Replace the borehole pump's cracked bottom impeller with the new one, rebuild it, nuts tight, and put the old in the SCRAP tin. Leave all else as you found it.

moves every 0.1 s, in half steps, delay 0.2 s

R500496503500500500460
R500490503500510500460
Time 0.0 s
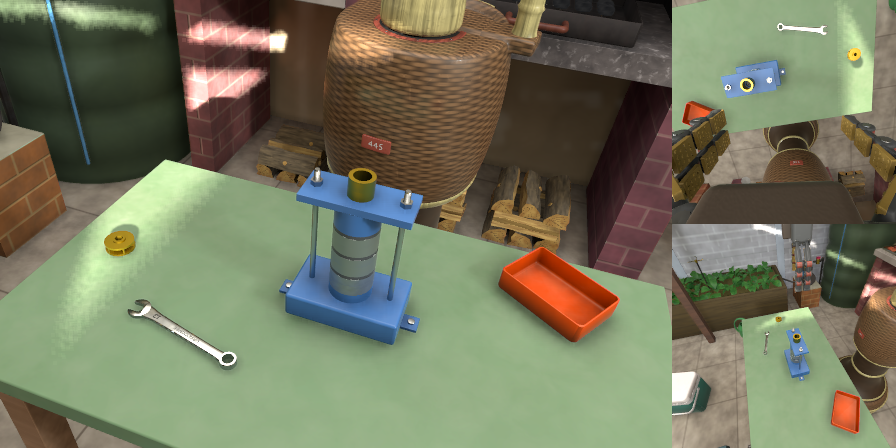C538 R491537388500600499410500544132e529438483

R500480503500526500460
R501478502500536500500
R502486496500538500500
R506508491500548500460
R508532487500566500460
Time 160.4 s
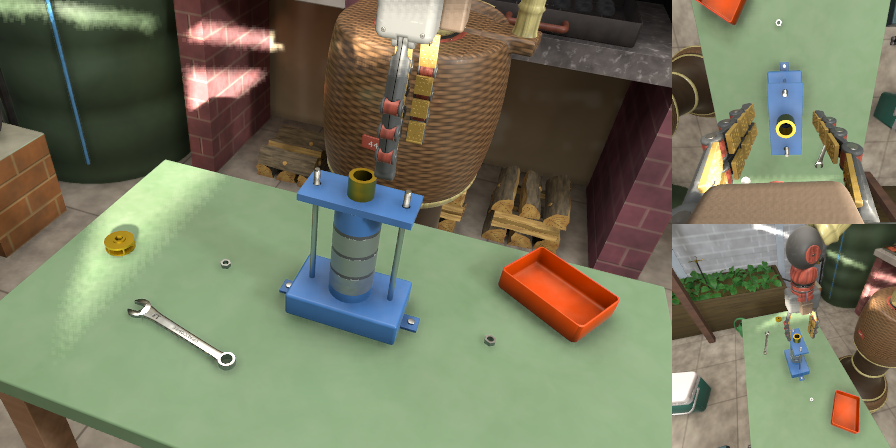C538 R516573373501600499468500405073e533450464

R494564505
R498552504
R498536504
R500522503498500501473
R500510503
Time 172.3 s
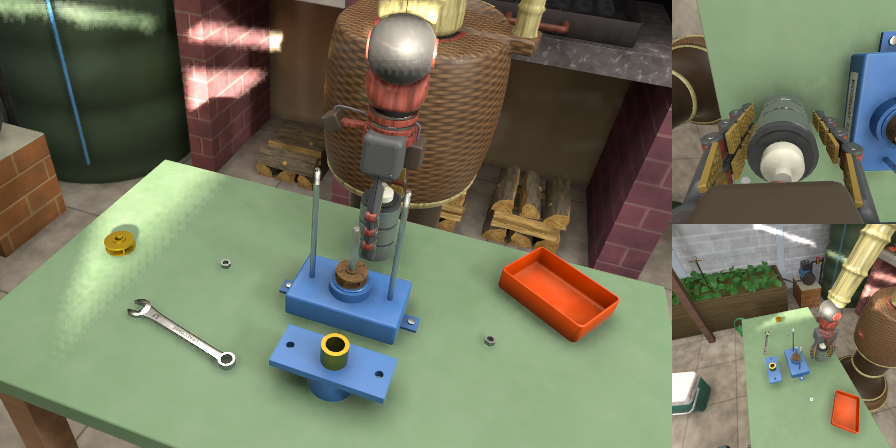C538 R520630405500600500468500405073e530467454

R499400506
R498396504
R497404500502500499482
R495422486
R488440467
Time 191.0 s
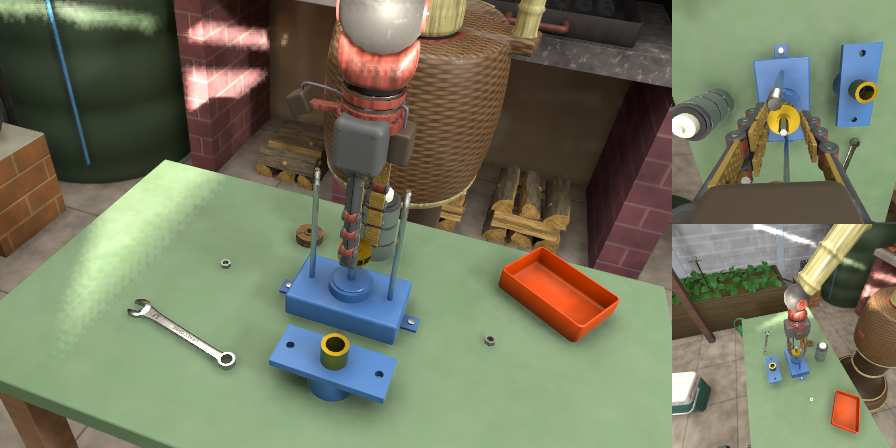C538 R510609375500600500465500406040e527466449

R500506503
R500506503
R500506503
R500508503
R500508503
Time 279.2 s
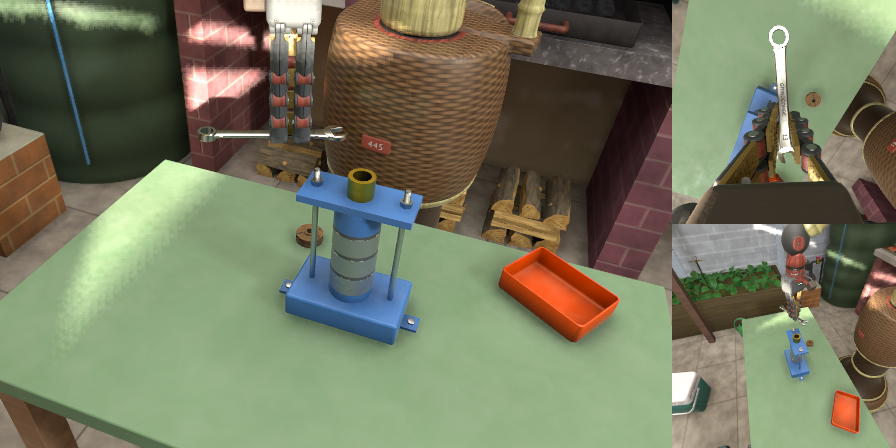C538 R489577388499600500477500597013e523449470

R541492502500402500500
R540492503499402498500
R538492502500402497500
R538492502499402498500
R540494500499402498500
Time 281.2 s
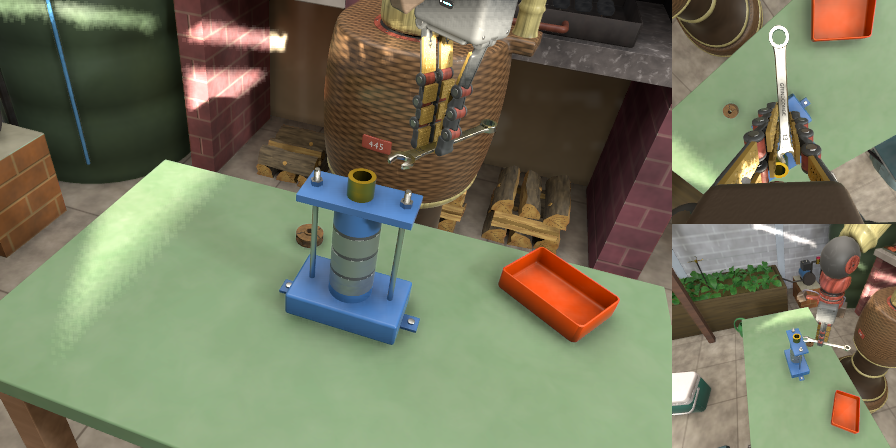C538 R532578386500600500565500424013e539447472

R498528504
R500514503
R500502503
hold
hold
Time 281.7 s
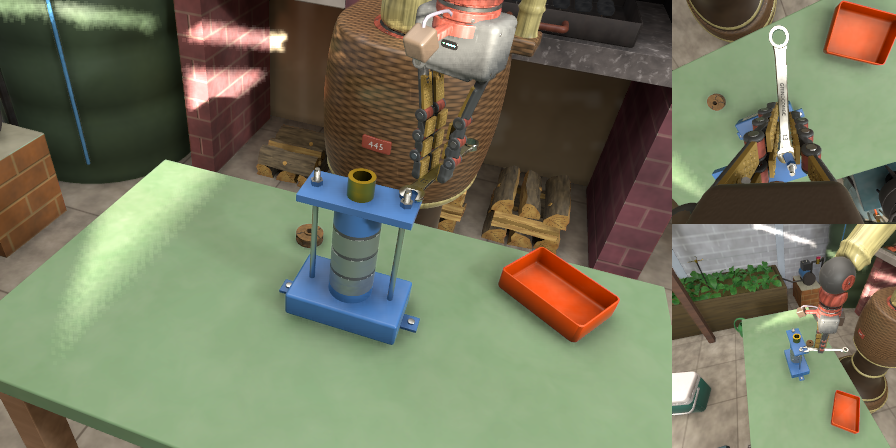C538 R533587386500600500578500438013e539450468

hold
hold
R494496499
R492496496
R494496495
R498496497
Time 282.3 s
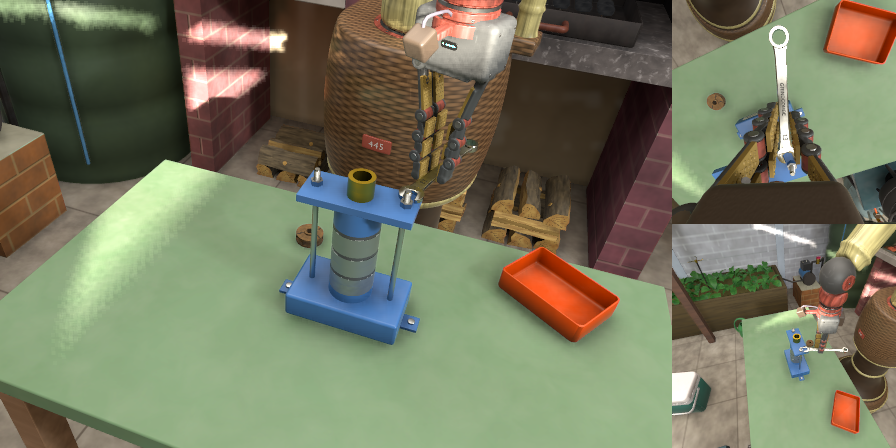C538 R532587386500600500578500438013e539450468

R499496496
R498496494
R498498497
R498496497
R495496496
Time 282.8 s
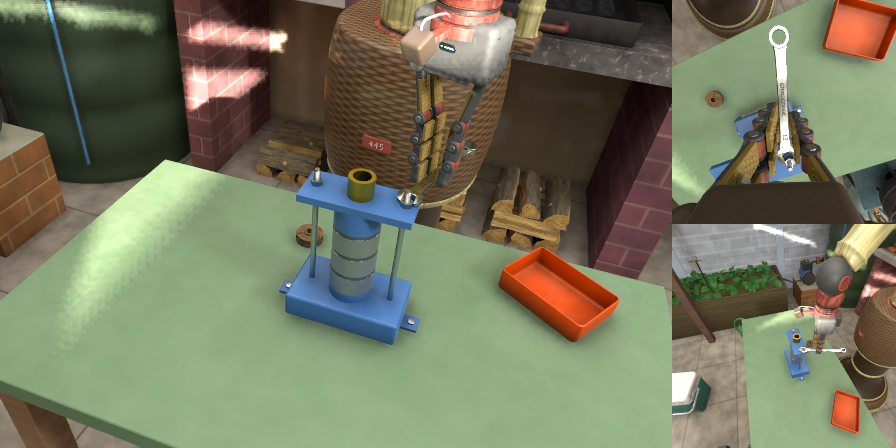C538 R532587384500600500578500437013e539451466

R494496495500498500500
R495496496
R497496500
hold
hold
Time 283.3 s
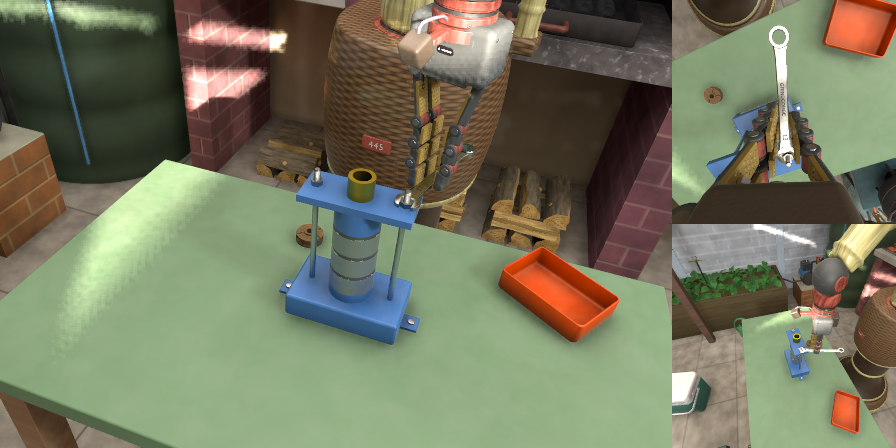C538 R531587382500600500579500438013e539451465

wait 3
R498498504
hold
hold
R503496500500510500500
R506496498500522500500
R510496493500530500500
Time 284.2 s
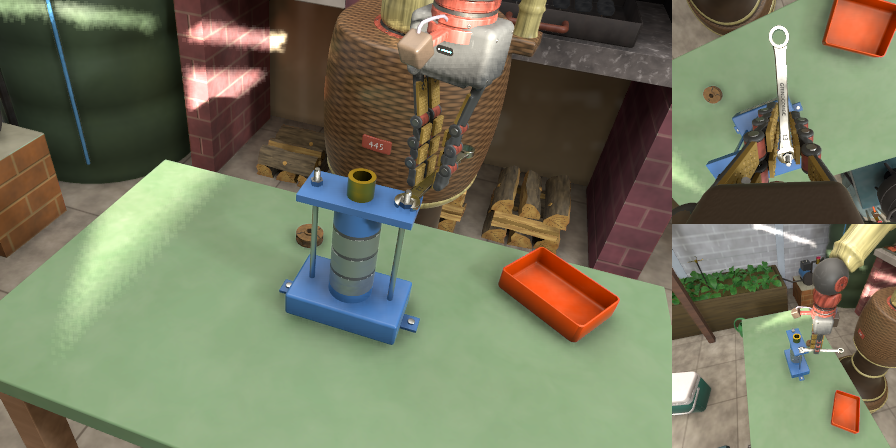C538 R531587382500600500579500438013e538451465

R510496490500534500500
R512496486500544500500
R514496482500550500500
R511496484498544501500
R506496488497532500500
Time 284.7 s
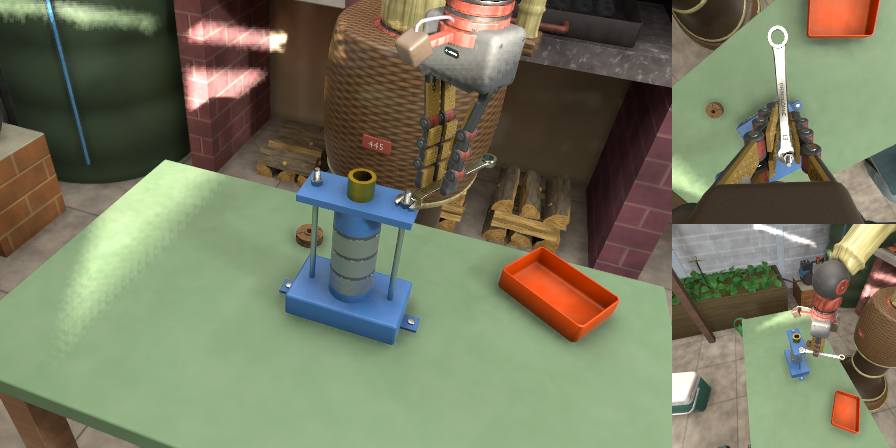C538 R534587380500600500560501420013e540452463

R503496490497526500500
R503496490497526500500
R502496489497526500500
R502496489497526500500
R502496489497526500500
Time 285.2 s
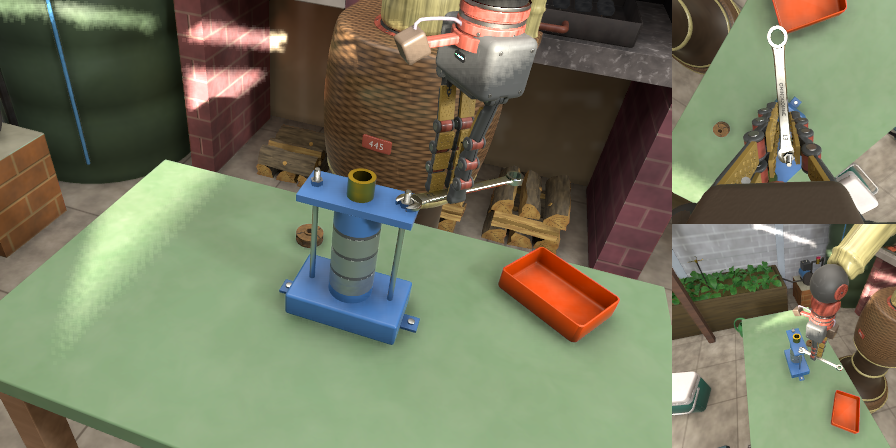C538 R536587376499600501535501406013e541454460

R501496487497526500500
R501496487497524500500
R499496488497524500500
R499496488497524500500
R499496486497526500500
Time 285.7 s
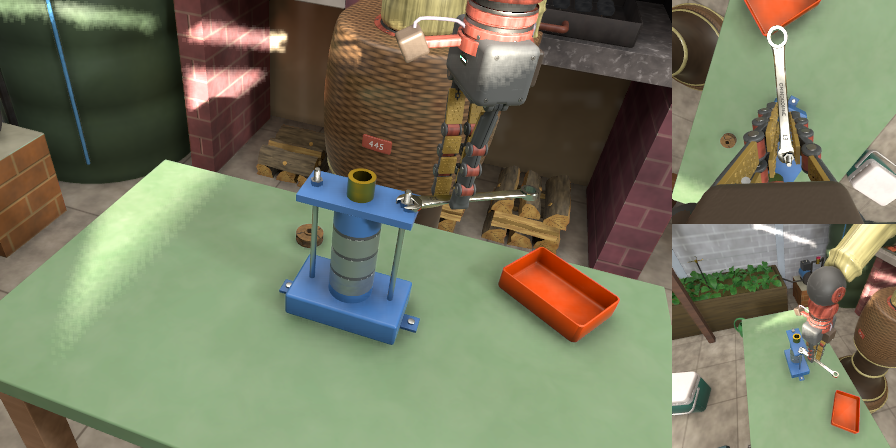C538 R537587374500600501516501401013e541455458

R497496480497538500500
R495496474497548500500
R495496476497540500500
R493496483497528500500
R492496486496520501500
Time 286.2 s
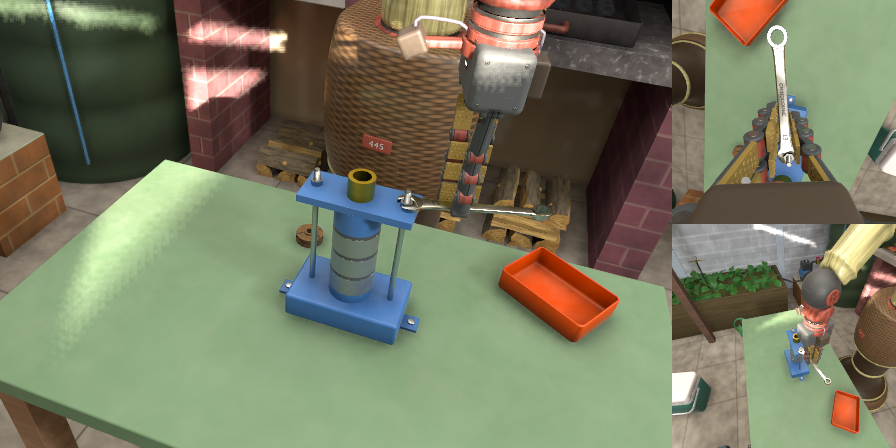C538 R537587370500600501487501401013e541457455

R493496488496518501500
R493496488496518501500
R492496486497522502500
R489496481497530502500
R486494478497538502500
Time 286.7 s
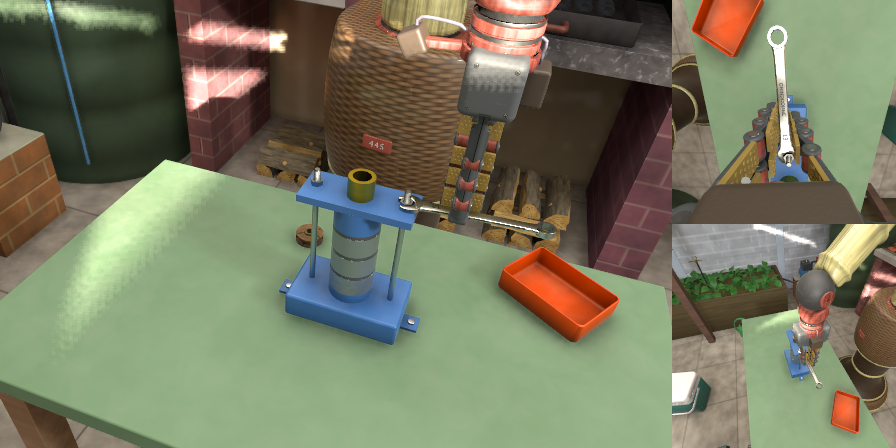C538 R537587367500600501470502405013e540458453

R482494476497540502500
R481494477497540502500
R480494480495538504500
R479494481495536504500
R477494482495534504500
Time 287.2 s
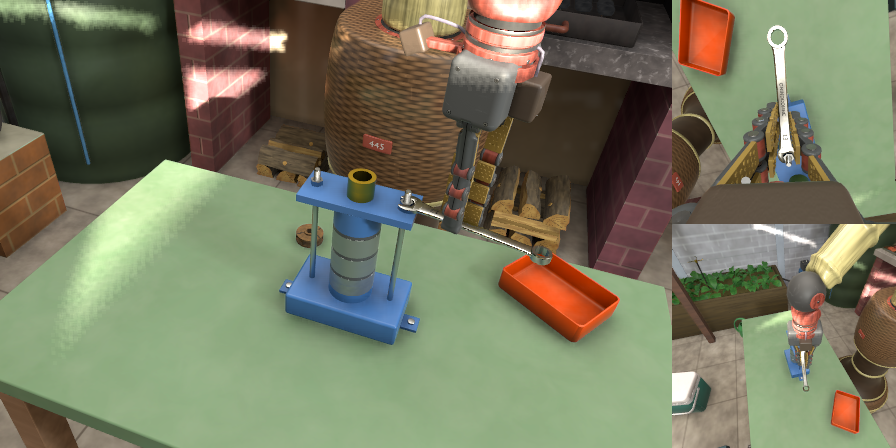C538 R535587363501600502442502418013e539460450

R477494485495530504500
R480494490495520504500
R482494493495512504500
hold
R485494493495506504500
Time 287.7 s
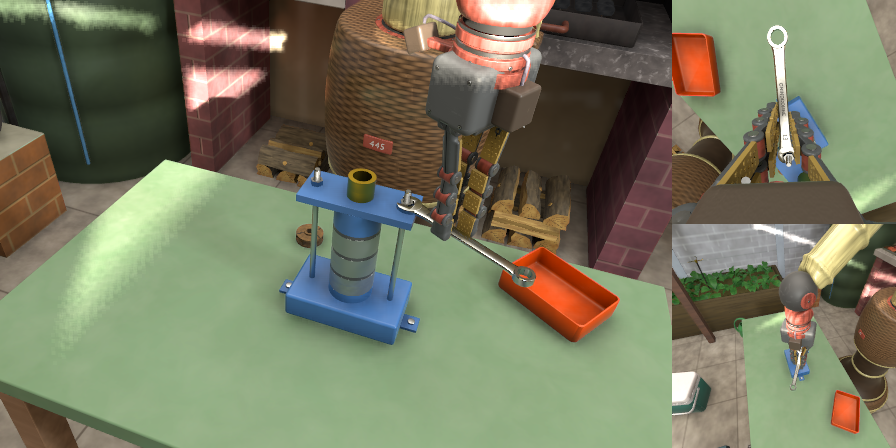C538 R533587360501600502424502435013e538462448

hold
R485494493495506504500
hold
hold
hold
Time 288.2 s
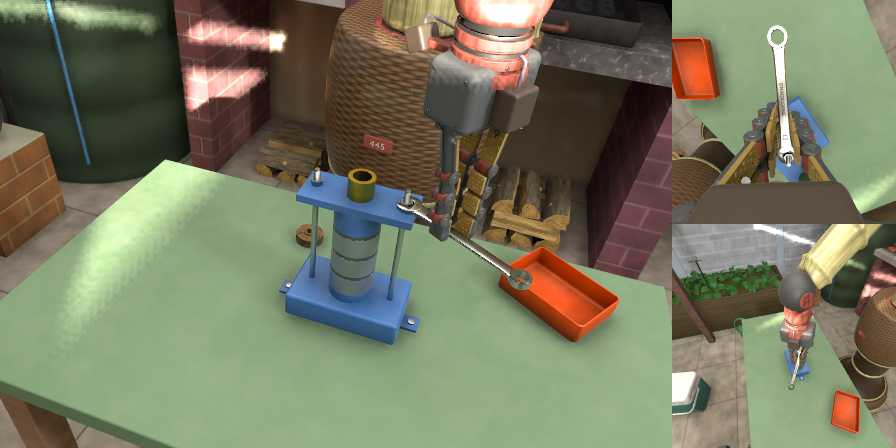C538 R533587359501600502421502438013e538462448

R490494500495498504500
R495494504495494504500
R498494507497490502500
R503492508497488502500
R513484501
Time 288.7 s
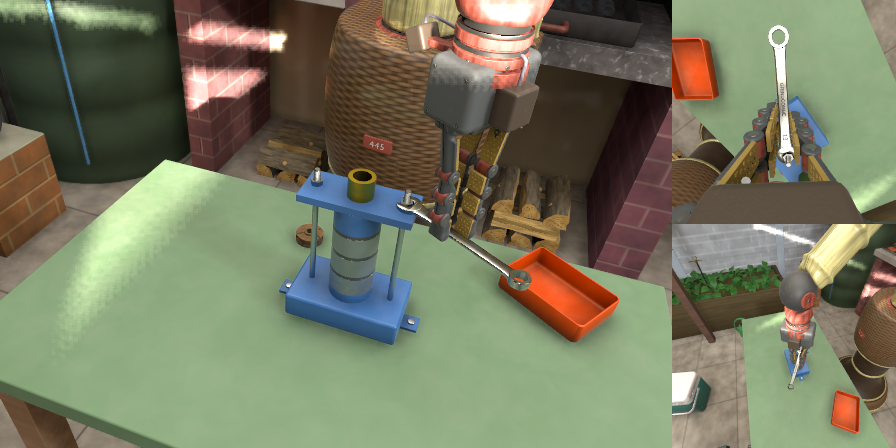C538 R532587360501600501422501437013e538461448

R521474492
R520460490
R511454492
R488456487500498500500
R461470477502496499500
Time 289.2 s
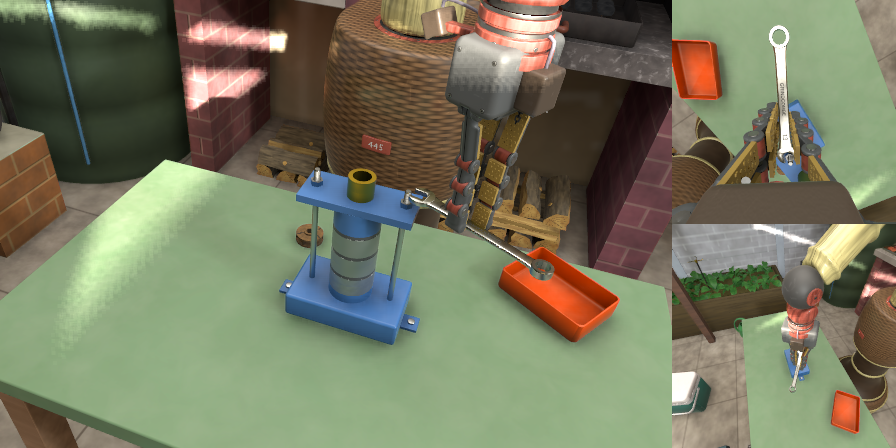C538 R536582358499600500425500434013e540460450

R432496465500494497500
R413516460499492498500
R404528464498492501500
R403534472498492501500
R405540483498492501500
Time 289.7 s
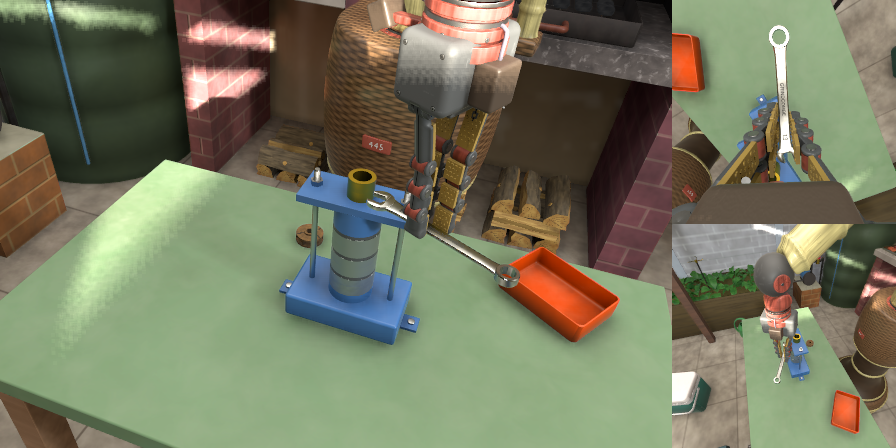C538 R521580349501600501429501430013e535463445

R406542490498492501500
R404546498498492501500
R404548504498494501500
R407550512498494501500
R409552518498492501500
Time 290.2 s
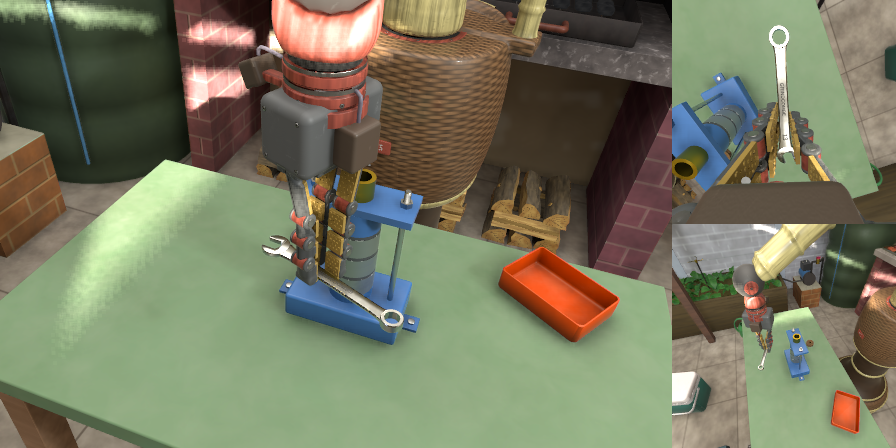C538 R496592345501600501434501425013e522474437

R412554525498492501500
R414554531498492501500
R417554539498492501500
R420558544498492501500
R427562546498492501500
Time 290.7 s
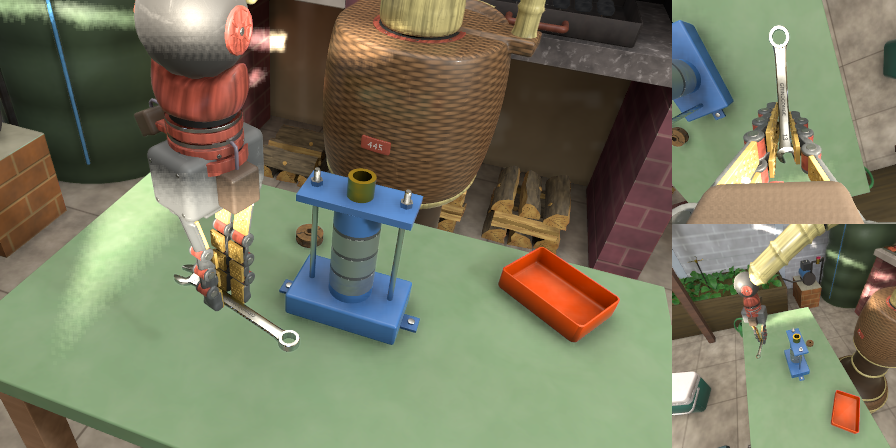C538 R471608350501600500439501421013e508484435

R436564547500492503500
R451562538501494502500
R469558528500496500500
R485550516
R496538508498498501500
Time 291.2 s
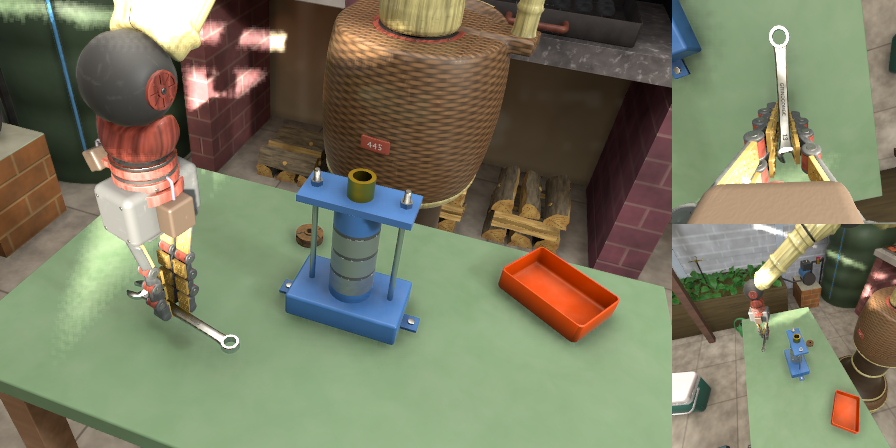C538 R455625361501600501445501417013e497492436

R501522502
R504512502498500501510
R501504502500500500509
hold
hold
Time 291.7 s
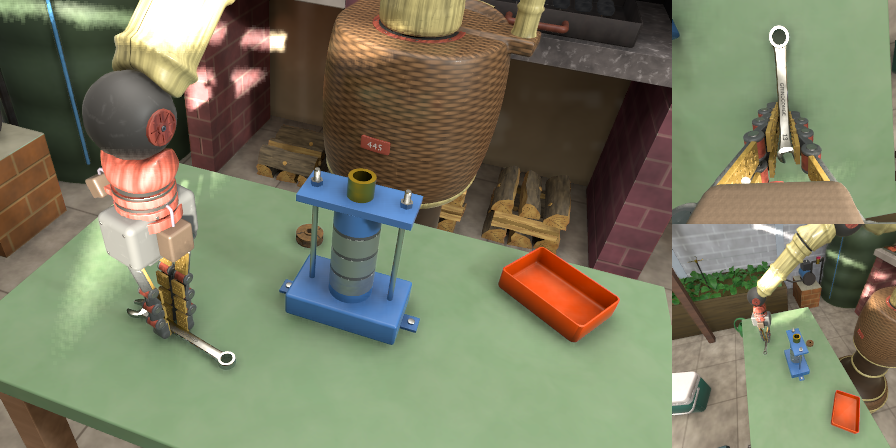C538 R453634362500600500445500416013e495498435

hold
hold
hold
hold
R502482503
R504466505500500500532
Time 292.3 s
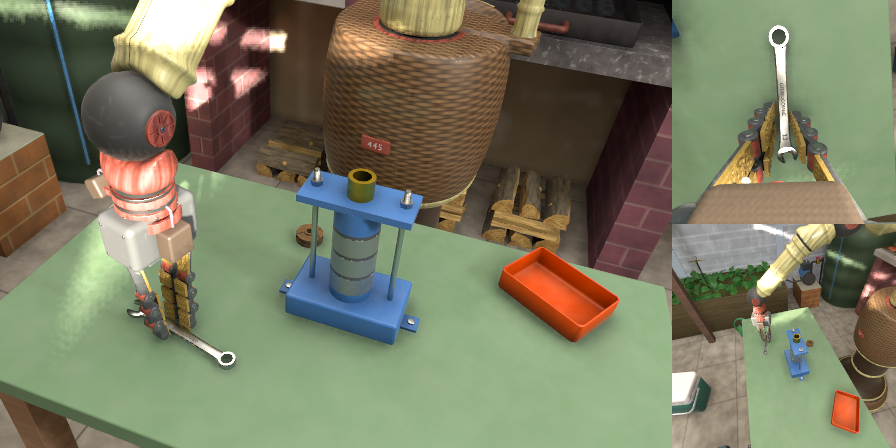C538 R453634362500600500446500416022e495498434

R512460516
R525466531
R544470552500502500500
R559472566
R567476577
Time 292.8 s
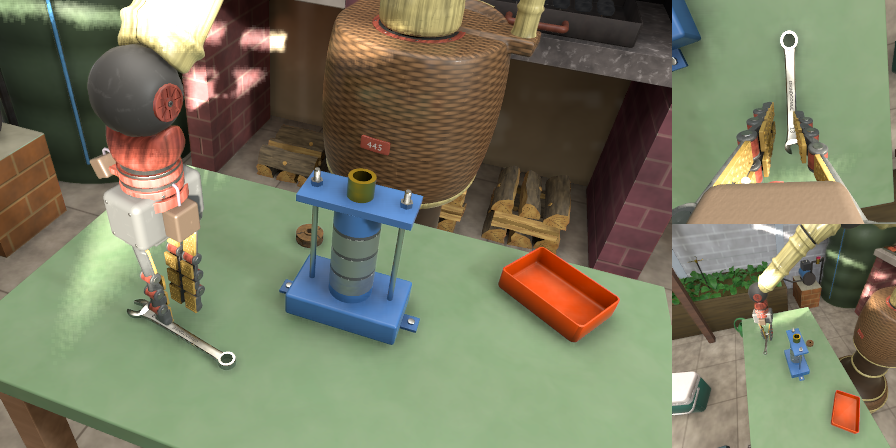C538 R456628365500600500446500416026e497491437

R568480579
R567484580
R567486577
R568490579
R567494580
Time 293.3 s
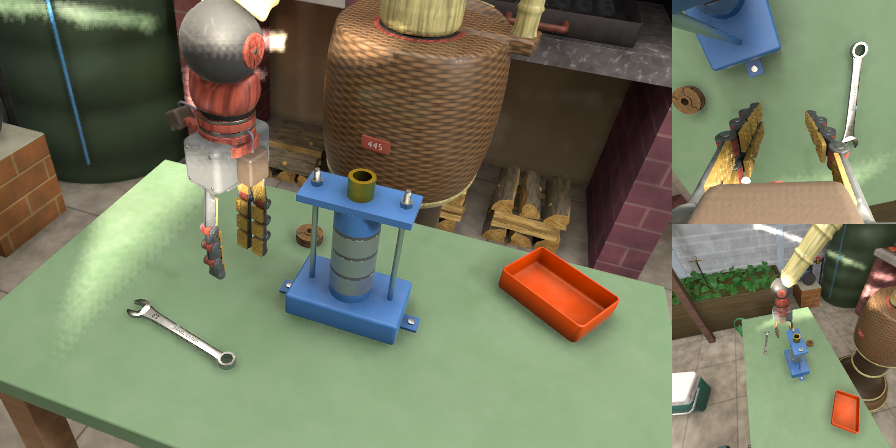C538 R473622384499600499445499417054e507474448

R564500577502502499500
R558504569
R545512554
R530518537
R515518521
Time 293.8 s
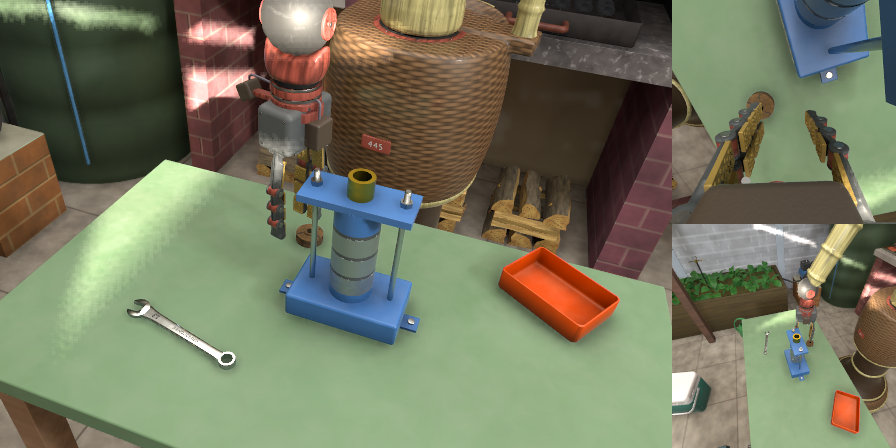C538 R491622404499600500444499417054e515465458

R505510506
R500502503
hold
hold
hold
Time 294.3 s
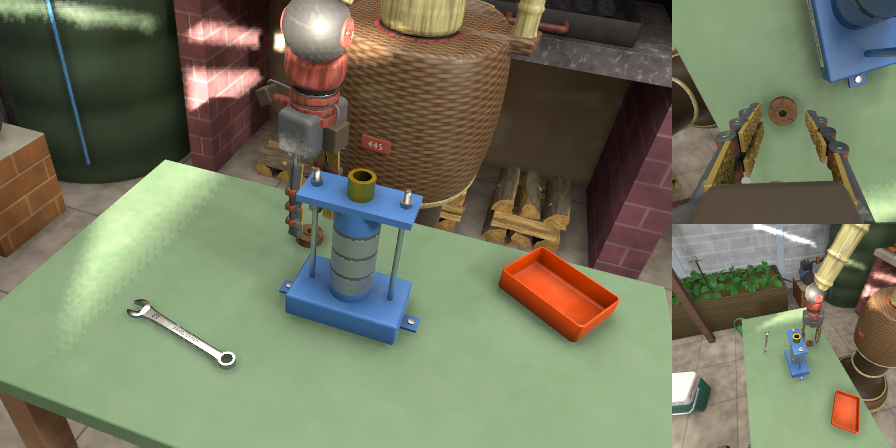C538 R495626409500600500444500417054e517466458

R500512503
R502526503
R502528503
R500520503500500500479
hold
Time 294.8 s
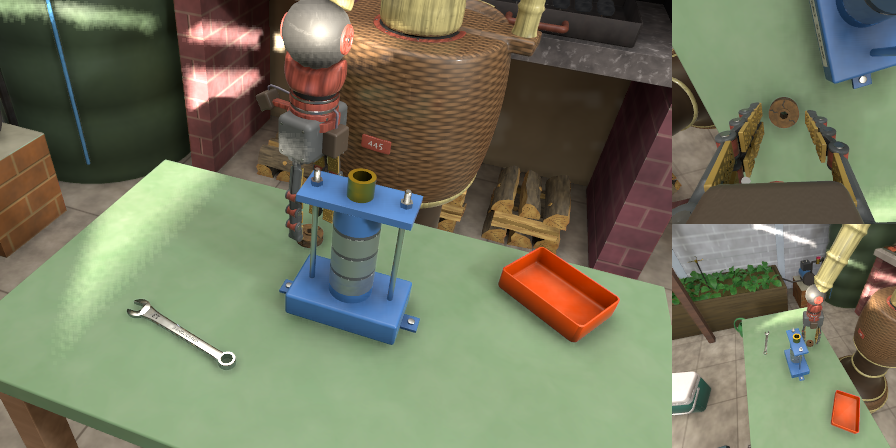C538 R495629409500600500444500417054e516467457

R500500503
hold
hold
R498496501
hold
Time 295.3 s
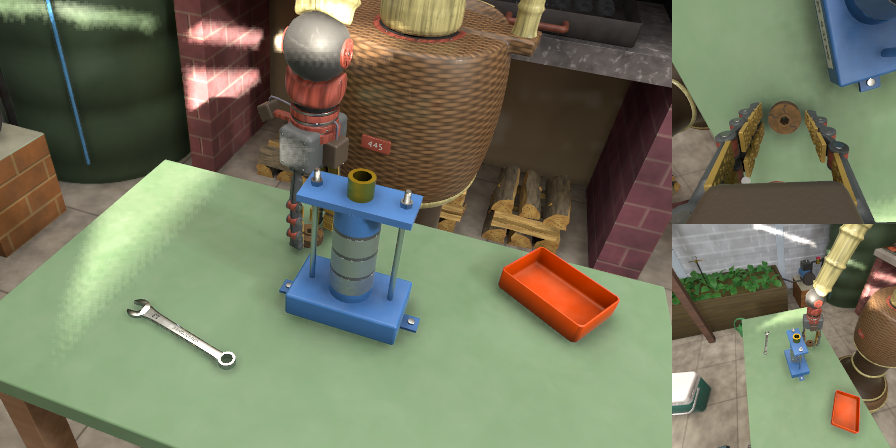C538 R495632409500600501444500417053e515469455

hold
hold
hold
hold
hold
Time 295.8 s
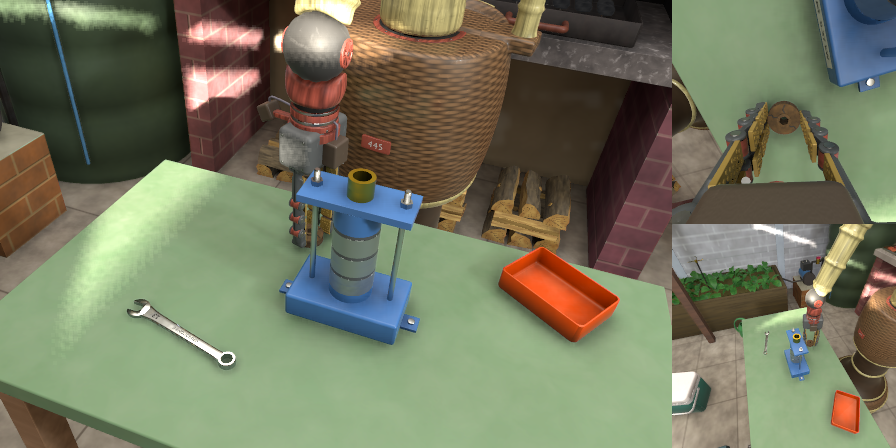C538 R495632409500600501444500417040e515469455

R501482502498498501500
R507470500498496501500
R527464493500488500500
R552470486502478499500
R577472476500468500500
R590472471499462498500
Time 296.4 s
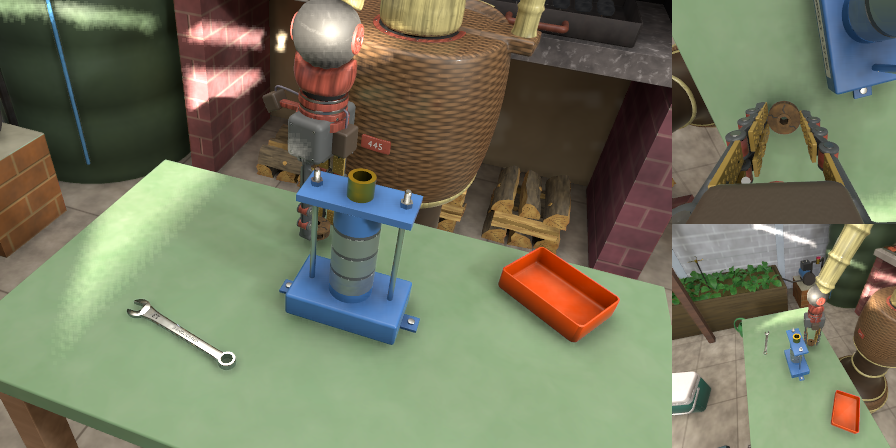C538 R499627408499600500449500414040e518466457

R596472469500460497500
R597474470500458497500
R598476468499458498500
R598478468499460498500
R598480468500460497500
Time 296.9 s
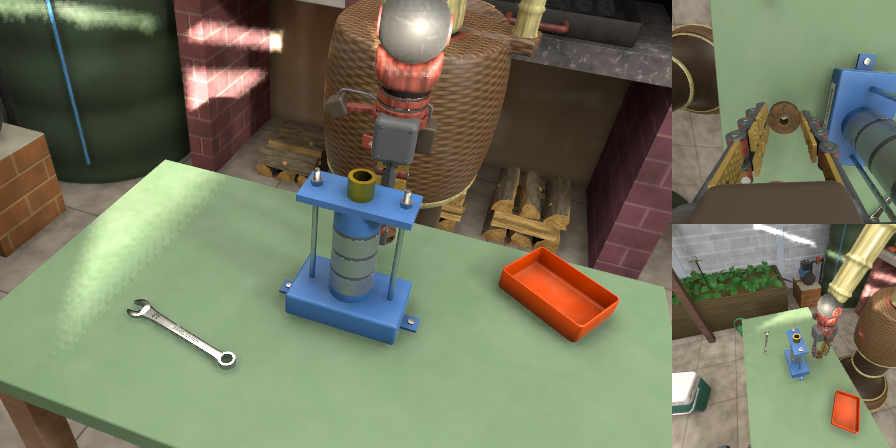C538 R524620400499600500483500401040e532462456

R598480468500460497500
R598482468499460496500
R599482469498460497500
R599486469499460498500
R599488466499460498500
